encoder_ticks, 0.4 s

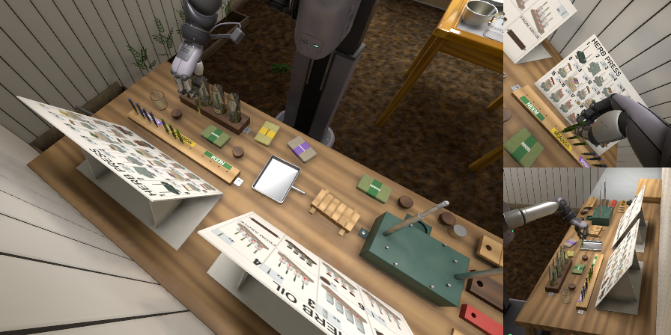R joints 128 39 68 94 89 68 -126, 570 -101 215, 1 0 -100, 100 0 1, 2, tips 12 32 105, 20 46 106, 5 46 105, -8 34 51. Torso joints 660. Base. Camera 863 277 652, -40 -28 -87, -58 82 0
3505,2496,2817,3113,3063,2821,618,2,12,32,105,20,46,106,5,46,105,-8,34,51,660,0,0,2048

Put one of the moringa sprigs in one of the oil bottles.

3614,2559,2849,3347,3093,2911,772,1,13,37,103,19,42,104,5,44,104,-8,35,50,660,0,0,2048
